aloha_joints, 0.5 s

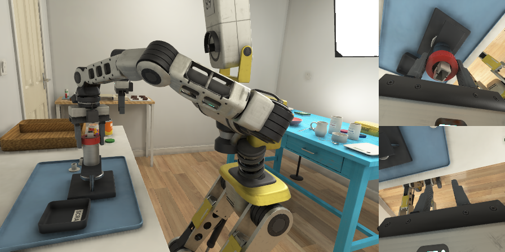R joints 143 65 -126 112 -67 94 -141, 374 -309 233, 0 0 -100, 4 -100 0, 42. L joints 117 -15 -124 55 -44 77 164, 481 -95 166, 0 0 -100, -95 -32 0, 59. Torso joints 353. Base. Camera 419 710 431, -31 -92 -25, -95 31 6
[2.048, -0.254, -2.165, 0.957, -0.762, 1.336, 2.859, 0.53, 2.492, 1.128, -2.208, 1.956, -1.162, 1.642, -2.457, 0.38, 0.353, 0.000, 0.000, 0.000]

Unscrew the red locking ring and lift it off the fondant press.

[2.039, -0.249, -2.147, 0.955, -0.783, 1.344, 2.750, 0.60, 2.491, 1.128, -2.208, 1.956, -1.162, 1.642, -2.457, 0.38, 0.353, 0.000, 0.000, 0.000]
